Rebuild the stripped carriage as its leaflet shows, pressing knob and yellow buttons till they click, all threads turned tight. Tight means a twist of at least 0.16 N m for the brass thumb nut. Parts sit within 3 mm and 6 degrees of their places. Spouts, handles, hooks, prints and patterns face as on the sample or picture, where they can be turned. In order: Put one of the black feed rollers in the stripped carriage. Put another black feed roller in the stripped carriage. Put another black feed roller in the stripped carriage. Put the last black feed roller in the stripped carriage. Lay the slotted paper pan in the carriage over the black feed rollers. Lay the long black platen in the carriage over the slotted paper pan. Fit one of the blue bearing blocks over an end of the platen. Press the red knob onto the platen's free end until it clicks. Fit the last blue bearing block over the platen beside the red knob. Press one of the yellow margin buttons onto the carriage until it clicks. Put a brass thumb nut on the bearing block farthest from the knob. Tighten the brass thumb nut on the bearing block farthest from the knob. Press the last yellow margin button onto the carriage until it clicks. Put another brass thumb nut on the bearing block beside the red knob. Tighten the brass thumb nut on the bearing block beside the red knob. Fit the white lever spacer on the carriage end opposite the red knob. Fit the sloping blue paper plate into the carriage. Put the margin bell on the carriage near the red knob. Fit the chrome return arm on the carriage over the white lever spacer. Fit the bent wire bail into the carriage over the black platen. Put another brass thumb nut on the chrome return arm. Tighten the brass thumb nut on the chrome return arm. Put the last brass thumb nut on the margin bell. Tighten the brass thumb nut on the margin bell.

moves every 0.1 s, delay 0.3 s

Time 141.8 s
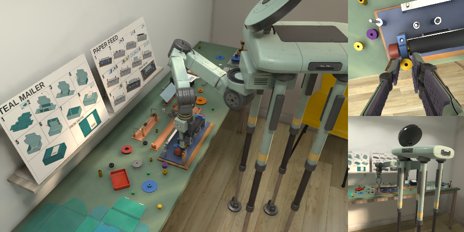C537 R510734508500600500573500568022e505666598

hold
hold
hold
R500500500500487500510
R500501500500473500507
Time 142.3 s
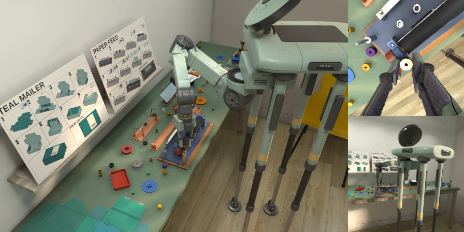C537 R510734508500600500591500542022e507662598

R499501500500461500500e490522502
R500500500500453501500
R500500500500449501500
R500500500500449500500
R500500500500449500500e492524499
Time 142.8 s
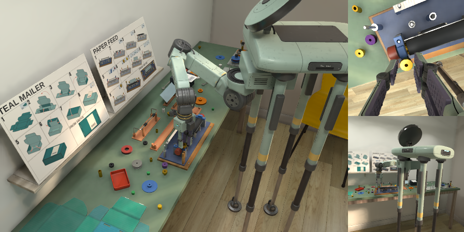C537 R510734508500600500556500583029e504669598

R500500500500449500500
R500500500500448500500
R500500500500448501500
R500501500500448501500
R500501500500449500500
